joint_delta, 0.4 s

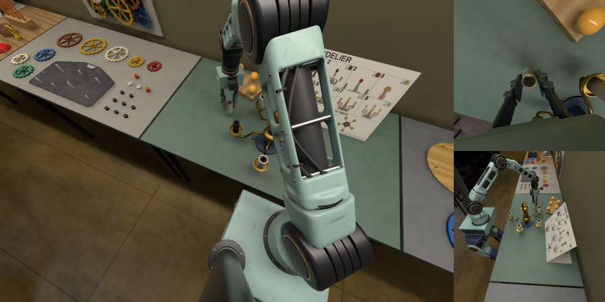R joints -46 48 -9 83 9 50 -5, 470 374 81, 0 1 -100, 63 -77 -1, 33. Torso joints 368. Base. Camera -23 161 682, 40 18 -90, 42 -91 0

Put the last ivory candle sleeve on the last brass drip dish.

R477379481568491555487494 B500500500
